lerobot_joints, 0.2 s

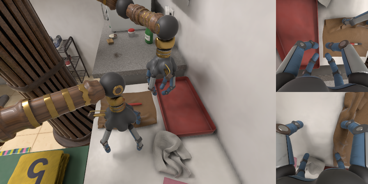R joints 48 64 -103 98 55 -85 -12, 663 -237 861, 6 -12 -99, 39 92 -9, 165, tips 0 -92 179, 93 0 179, 0 92 179, -92 0 179. L joints 19 60 -73 76 61 -90 120, 761 -2 953, 0 -14 -99, -35 -93 14, 40, tips 0 30 179, 30 0 179, 0 -30 178, -29 0 179. Torso joints 451. Base. Camera 834 -444 1419, -26 62 -74, 94 33 -5
{"right_j1.pos": 48.1, "right_j2.pos": 64.2, "right_j3.pos": -103.4, "right_j4.pos": 97.6, "right_j5.pos": 55.1, "right_j6.pos": -85.2, "right_j7.pos": -11.6, "right_grip.pos": 84, "right_thumb_x.pos": 0.0, "right_thumb_y.pos": -92.4, "right_thumb_z.pos": 179.0, "right_index_x.pos": 92.7, "right_index_y.pos": -0.1, "right_index_z.pos": 178.8, "right_middle_x.pos": -0.2, "right_middle_y.pos": 92.2, "right_middle_z.pos": 178.9, "right_ring_x.pos": -91.9, "right_ring_y.pos": 0.0, "right_ring_z.pos": 178.7, "left_j1.pos": 19.3, "left_j2.pos": 59.5, "left_j3.pos": -73.2, "left_j4.pos": 75.7, "left_j5.pos": 61.5, "left_j6.pos": -90.2, "left_j7.pos": 119.8, "left_grip.pos": 21, "left_thumb_x.pos": 0.0, "left_thumb_y.pos": 29.9, "left_thumb_z.pos": 178.8, "left_index_x.pos": 29.5, "left_index_y.pos": 0.0, "left_index_z.pos": 178.6, "left_middle_x.pos": 0.1, "left_middle_y.pos": -29.8, "left_middle_z.pos": 178.5, "left_ring_x.pos": -29.2, "left_ring_y.pos": -0.3, "left_ring_z.pos": 178.8, "t1.pos": 450.5, "forward.pos": 0.0, "left.pos": 0.0, "turn_left.pos": 0.0}

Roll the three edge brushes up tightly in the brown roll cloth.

{"right_j1.pos": 47.9, "right_j2.pos": 64.7, "right_j3.pos": -103.4, "right_j4.pos": 98.8, "right_j5.pos": 54.4, "right_j6.pos": -86.2, "right_j7.pos": -10.4, "right_grip.pos": 84, "right_thumb_x.pos": 0.0, "right_thumb_y.pos": -92.6, "right_thumb_z.pos": 179.0, "right_index_x.pos": 92.4, "right_index_y.pos": 0.1, "right_index_z.pos": 179.5, "right_middle_x.pos": -0.6, "right_middle_y.pos": 92.2, "right_middle_z.pos": 178.9, "right_ring_x.pos": -92.3, "right_ring_y.pos": 0.0, "right_ring_z.pos": 178.6, "left_j1.pos": 19.3, "left_j2.pos": 59.5, "left_j3.pos": -73.2, "left_j4.pos": 75.7, "left_j5.pos": 61.5, "left_j6.pos": -90.2, "left_j7.pos": 119.8, "left_grip.pos": 21, "left_thumb_x.pos": 0.0, "left_thumb_y.pos": 29.5, "left_thumb_z.pos": 178.8, "left_index_x.pos": 29.9, "left_index_y.pos": 0.0, "left_index_z.pos": 178.8, "left_middle_x.pos": 0.1, "left_middle_y.pos": -30.0, "left_middle_z.pos": 178.6, "left_ring_x.pos": -28.9, "left_ring_y.pos": -0.3, "left_ring_z.pos": 178.9, "t1.pos": 450.5, "forward.pos": 0.0, "left.pos": 0.0, "turn_left.pos": 0.0}
